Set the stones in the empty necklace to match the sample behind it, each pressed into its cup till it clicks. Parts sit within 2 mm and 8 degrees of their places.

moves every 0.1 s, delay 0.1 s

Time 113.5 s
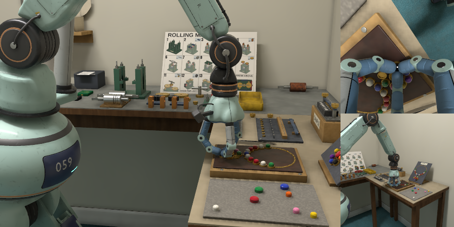C516 R530594477500600500476500597006t500489633i509505633m491506633e478460482

R500499499t500507495i490494492m510494492
Rt500500499i499500500m501500500
Rt500498500i502501500m498501500
R500497500t500495500i504502500m496502500
R500493500t500494501i506503500m494503500
R500490499500501500500t500496500
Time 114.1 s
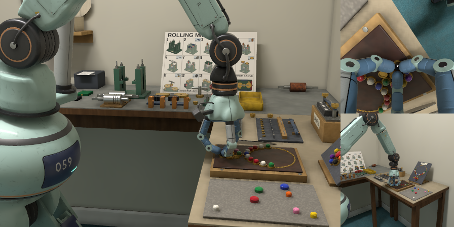C516 R530592477500600500476500597014t500484633i512507633m487507633e477460482

R504490493500506500500
R509493486500512500500
R514497477500515501500
R519499469500515501500
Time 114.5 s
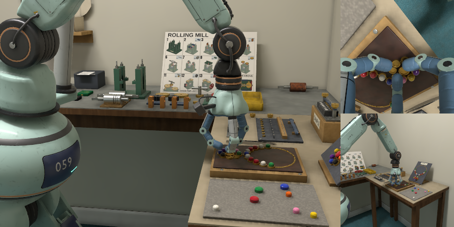C516 R534589471500600500491500600019t500483632i515509633m485509633e477460480

R522500464500515500500
R523500462500516499500
R524500461499517499500
R524500461499517500500
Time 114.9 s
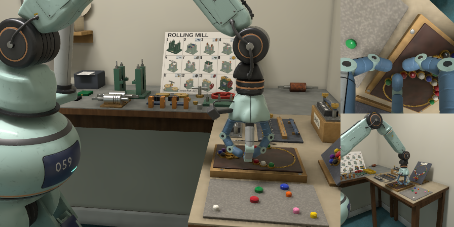C516 R544589454500600500516500599019t500483632i515509633m485509633e482467473

R524501462500517500500
R523503462500516500500
R521509465499514500500
R518515471499513499500
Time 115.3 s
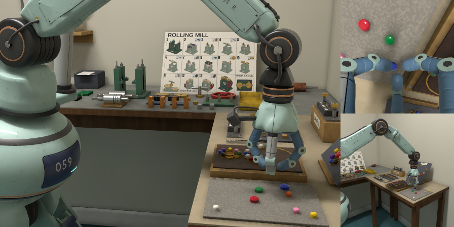C516 R554590438499600500539500592019t500483632i515509633m485509633e487479465

R513516479499512499500
R508513488500510499500
R503507495500506499500
R501502498
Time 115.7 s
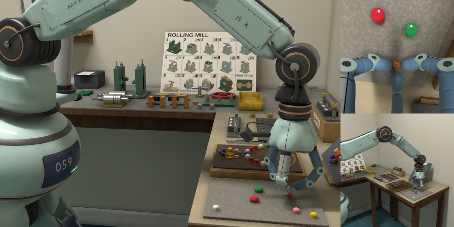C516 R558596432500600500552500586019t500483632i515509633m485509633e490487461

hold
hold
R500505501t500505500i495497499m505497499
R499510501
R499508500t500505500m504497500
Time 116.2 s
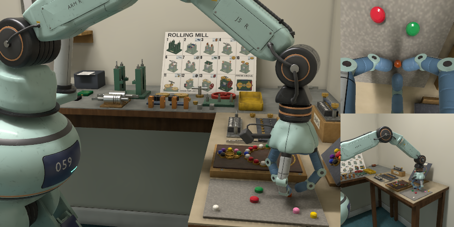C516 R558597432500600500552500585014t500485632i513507633m487508633e491488461

Rt500504500i496498500m504498500
Rt500504500i496498500m504498500
Rt500501499i497498498m503498498
Rt500502497i496498496m504497496
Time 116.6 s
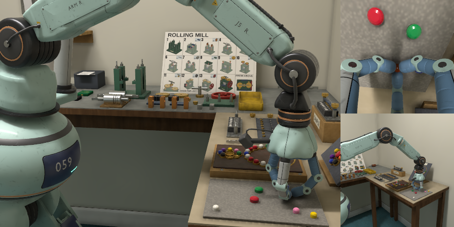C516 R558598432500600500552500585007t500489633i510506633m490506633e491488461

R500500500
R500495500
R500488502t500503498i496497497m504498497
R496482508500505500500t500504498m505497497
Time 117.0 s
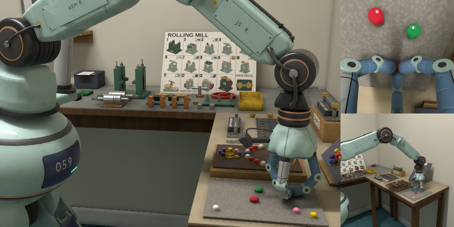C516 R558597432500600500552500585006t500488632i509506632m490505632e490486461

R490480516500510501500i495497496m506497496
R484482528500512501500t500505497i494496496
R480488538500512500500i493496495m507496495
R477494542500512500500
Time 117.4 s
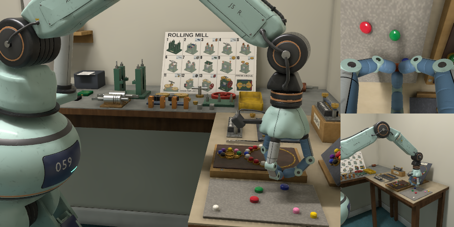C516 R553589441500600500564500577006t500489632i509506632m490505632e485474468

R475498544500513500500t500506496i492495494m508495494
R475500545500513501500t500507495i491494493m509495493
R476500544501513501500
R478502540501512500500t500508495i490493492m510494492
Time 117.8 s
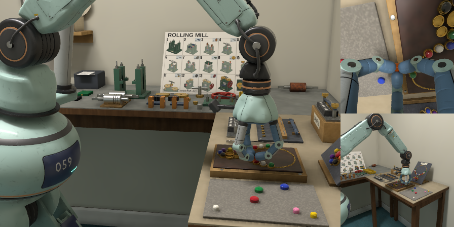C516 R542588460500600499577500563006t500489632i509506632m490505632e480464477

R480504534500510500500t500508494m511494491
R486506524500509501500t500509494i489493491m512493491
R492506515501508501500t500509493i489492490m512493490
R497505507
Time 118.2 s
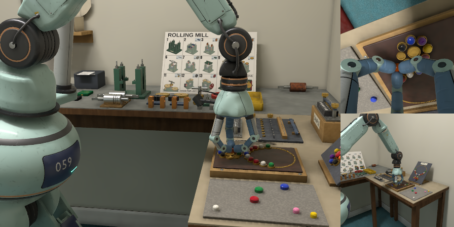C516 R534590474500600499586500550006t500489632i509506632m490505632e478461482

hold
hold
hold
R500504499
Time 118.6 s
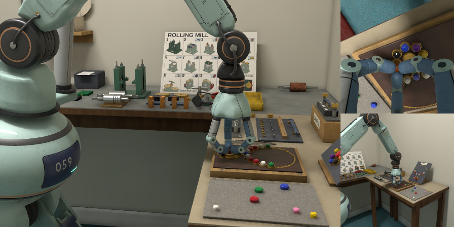C516 R534591475500600500587500549006t500489632i509505632m490505632e478461482

R500507499
R501508499
R501508500
R500508500t500510493i488491490
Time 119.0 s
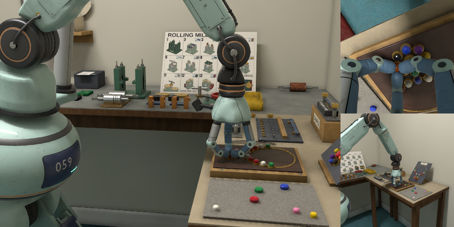C516 R534594474500600500587500549006t500488632i510505631m490505632e480463481

R500510500t500512492i486491488m514492488
Rt500513492i485490487m516491487
R500508499t500513491i483490486m517490485
R500502499
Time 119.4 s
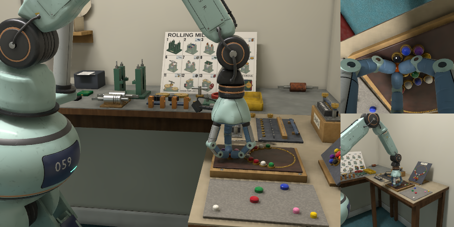C516 R534594474500600500587500549006t500489631i510506631m490505631e480463481

R500497499
R500496499
hold
hold
R500498499t500510492i486492488m514492488
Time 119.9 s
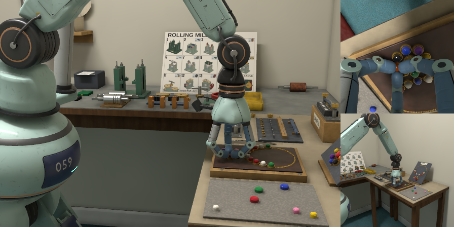C516 R534594474500600500587500549006t500489632i509506632m491506632e480463481

Rt500504498i495497497m505497497
Rt500499500i501500500m499500500
R500496500t500496500i503502500m497502500
R500492500t500494500i505503500m495503500
R500490499t500495500m495503500
R498490492t500497500
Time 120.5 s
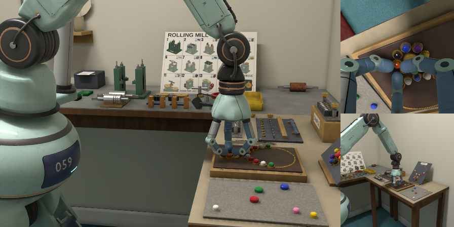C516 R534591474500600500587500549016t500484632i513508632m487508632e478461481

R495493482
R492497470500501500500i501500500
R491499460
R489499455
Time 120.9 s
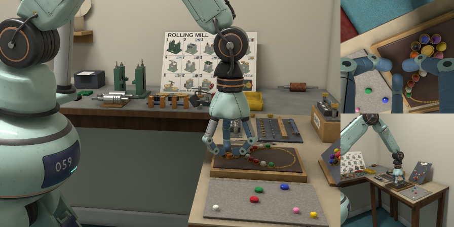C516 R531589462500600500588500548018t500483632i515509633m485509632e476460476

R488500452
R488500452
R488500452
R488501452
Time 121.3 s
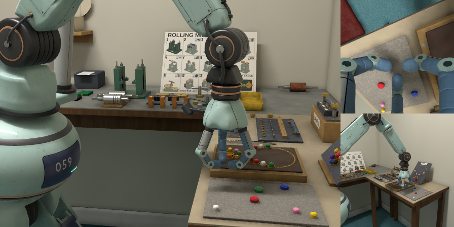C516 R526589441500600500588500548019t500483632i515509633m485509632e473461466

R488502452
R489508457
R491515464
R494516474
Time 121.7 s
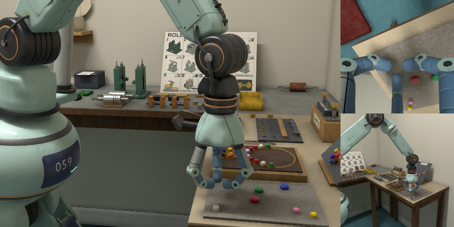C516 R521592422500600500588500548019t500483632i515509633m485509632e473466456

R496513484
R498507493
hold
hold
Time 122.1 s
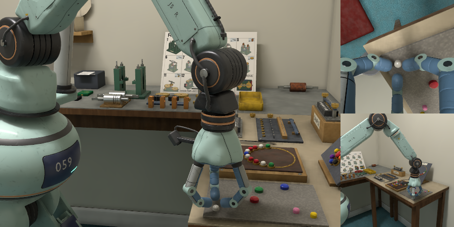C516 R520596417500600500588500548019t500483632i515509633m485509632e474469453

hold
R500505501t500505500i496498500m504498500
R501510501
R501508501t500505500i496498500m504498500
Rt500504500i496497500m504497500
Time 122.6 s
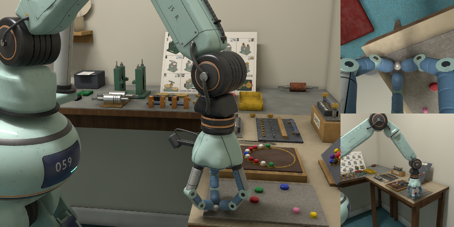C516 R520598417500600500588500548011t500487632i512507633m488507632e475470453

Rt500504500i496497500m504497500
Rt500499500i499500500m500499500
Rt500502497i495497496m504497496
R500500500t500503497
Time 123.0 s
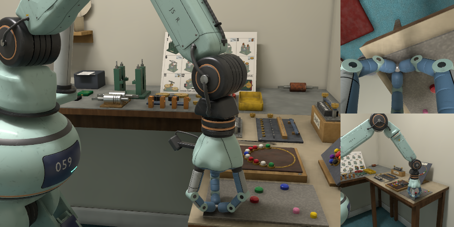C516 R520598418500600500588500548008t500488633i510506633m489506633e475470453

R500494500t500504498m505498497
R500488501500499500500t500505498i495497497m506498497
R502482508500495500500m506497497
R506480518500490500500t500505497i493496495m507496495
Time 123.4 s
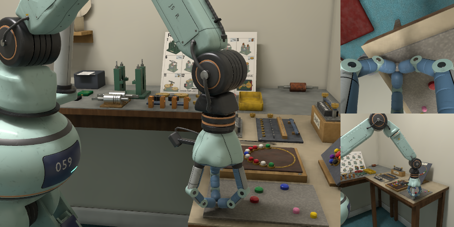C516 R520595418500600500587500549006t500489632i509506633m490506632e473467455

R510483530500488500500
R512489540500488500500t500506496i492495494m508495494
R514495546500487500500
R516498549501487500500t500507496i491494493m510494493
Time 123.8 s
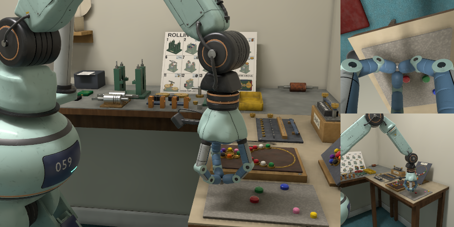C516 R525588433500600499577500564006t500489632i509506633m490506633e473462464

R516500549501487500500t500508495i490494492m510494492
R516500549500487500500t500508494i489493491m511494491
R515500549500487500500
R515500548501487500500t500509493i488492490m512493490
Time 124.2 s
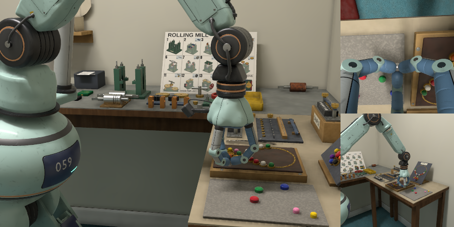C516 R532588455500600499562501578006t500489633i509506633m490506633e476461474

R514502543501488500500t500510493m513493490
R512504537501489500500i487491489m514492489
R509506526500491500500
R505507516500493500500t500511492i486491488m515491488
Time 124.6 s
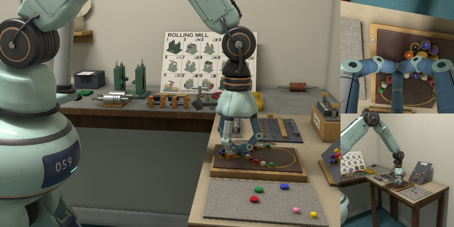C516 R537589473500600500547500588006t500489633i509506633m490506633e479462481

R502505508501495500500t500512491i485490487m516491487
R501501501
Rt500513490i484490485m517490485
hold
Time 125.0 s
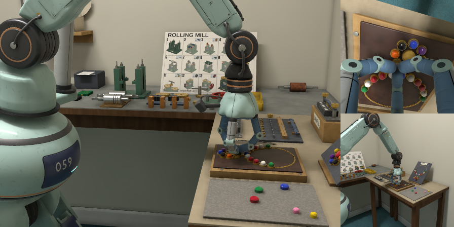C516 R538591475500600500542500591006t500489633i509506633m490506633e480463482

R500501500t500514489i483489484m518490484
R499504500i482489483m519489483
R498508500
R499509500
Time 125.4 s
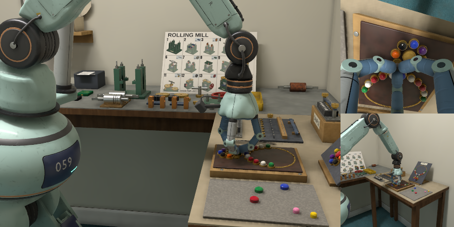C516 R538592475500600500542500591006t500489633i509506633m490506633e481464482

R500508500
R500509500
R500511500
R500511500
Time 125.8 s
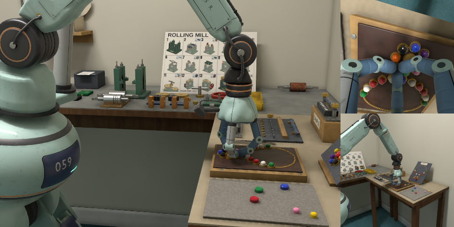C516 R538594475500600500542500591006t500489632i510506632m490506632e482465482

R500510500
R499504500
R499499500
R499498500
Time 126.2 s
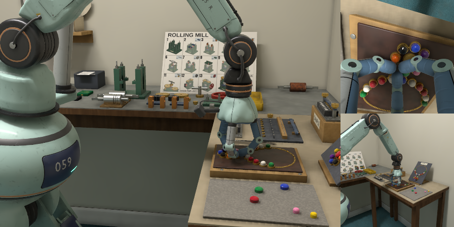C516 R538594475500600500542500591006t500489632i509506633m490506633e481464482

hold
R500498500
hold
Rt500511492i485491488m515491488
R499499500t500504497i495497496m505497496
R499500500t500499500i501501500m499501500
Rt500497500i503502500m497502500
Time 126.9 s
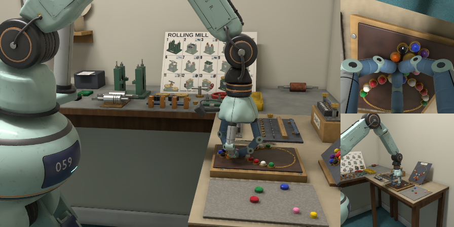C516 R538593475500600500542500591006t500489633i509506633m490506633e481464482

R500498500t500494500i505503500m495503500
R500493500t500491500i508504500m492505500
R500489498m494503500
R500490491500501500500
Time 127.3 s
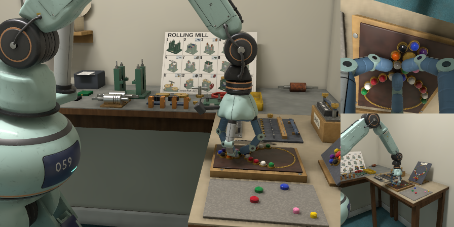C516 R538591475500600500542500591022t500481633i516509633m483510633e480463482

R501493482
R501496469500501500500
R501499458
R501500451500501500500
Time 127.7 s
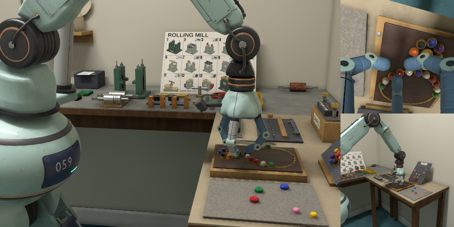C516 R538589462500600500544500590025t500479633i518510633m482510633e479463476

R502500449500502500500
R502501448
R501503450499501500500
R501509454499501500500
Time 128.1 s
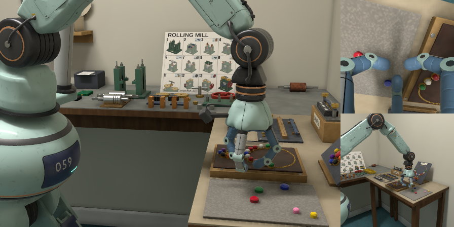C516 R539589440500600500545500589025t500479633i518510633m482510633e480468466

R501515461499501500500
R501516472
R501513483500501499500
R501507492
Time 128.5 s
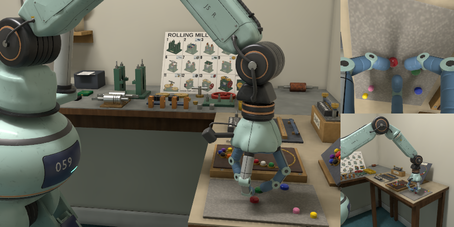C516 R540595427500600501547500588025t500479633i518510633m482510633e482475458

hold
R500500500499500500500
hold
hold
